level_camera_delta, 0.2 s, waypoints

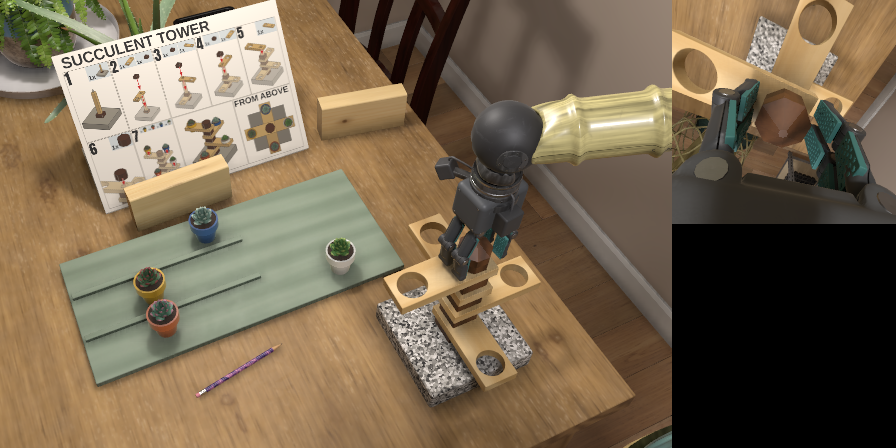R 217 873 659, -1 100 1, 84 0 54, 62. Camera 1123, 2 78 63, 100 -2 0

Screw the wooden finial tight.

R500500500500449500500
